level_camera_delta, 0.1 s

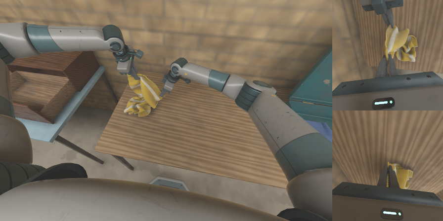R -27 620 560, -36 92 15, -26 5 -96, 6. L -165 477 564, 11 94 31, -10 32 -94, 7. Base. Head 10 55. Camera 707, 0 82 57, 100 0 0

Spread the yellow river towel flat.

R515463492502495496501 L510473496498508495499 B500500500
